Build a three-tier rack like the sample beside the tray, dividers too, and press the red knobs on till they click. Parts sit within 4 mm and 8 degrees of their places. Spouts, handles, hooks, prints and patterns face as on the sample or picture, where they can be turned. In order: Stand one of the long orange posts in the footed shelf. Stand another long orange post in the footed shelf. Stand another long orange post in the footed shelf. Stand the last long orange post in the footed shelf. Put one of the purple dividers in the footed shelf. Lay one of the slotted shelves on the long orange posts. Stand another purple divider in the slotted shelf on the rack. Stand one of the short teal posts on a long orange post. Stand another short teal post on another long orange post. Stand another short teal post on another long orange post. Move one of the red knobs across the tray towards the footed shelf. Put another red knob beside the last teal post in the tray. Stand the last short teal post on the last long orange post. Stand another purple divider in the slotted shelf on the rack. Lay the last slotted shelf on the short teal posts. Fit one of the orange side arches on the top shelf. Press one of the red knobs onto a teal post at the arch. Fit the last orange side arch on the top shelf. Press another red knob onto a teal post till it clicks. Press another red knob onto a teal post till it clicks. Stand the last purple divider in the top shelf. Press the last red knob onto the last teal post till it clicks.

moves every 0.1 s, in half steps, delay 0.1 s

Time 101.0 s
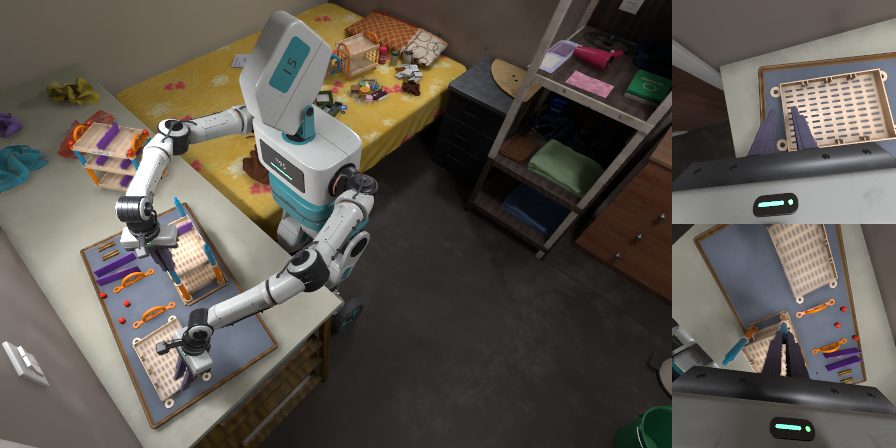C553 R386747393500600500401500488008e387688468 L399789324464588470436500577027e490704368

hold
hold
hold
hold
hold
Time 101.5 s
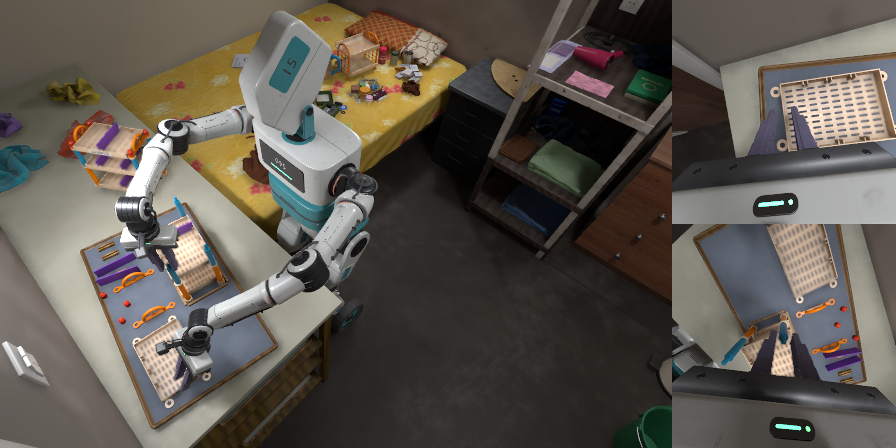C553 R386747393500600500401500488027e387688468 L399789324464588470436500577027e490704368

R500496500
R500480500
R502458499
R502432499500502500500
R495424497496504499500
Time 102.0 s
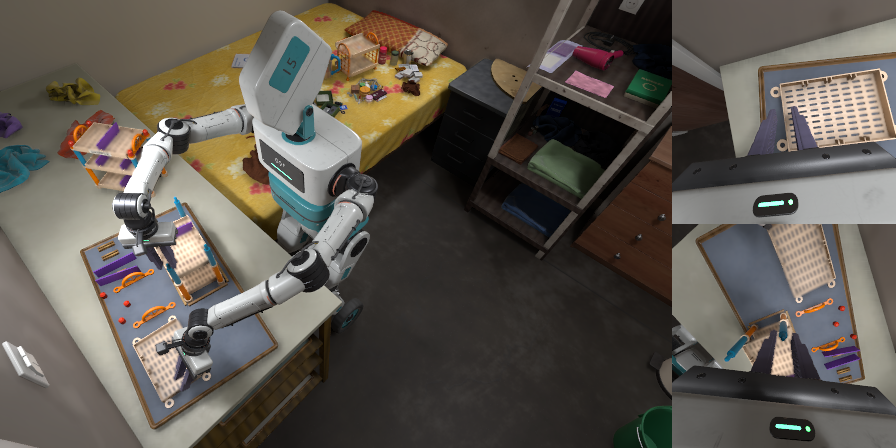C553 R386742393500600499401500488027e388686468 L399789324464588470436500577027e490704368

R469460486489510499500
R440510474483516499500
R428554469479520500500
R433576472479520500500
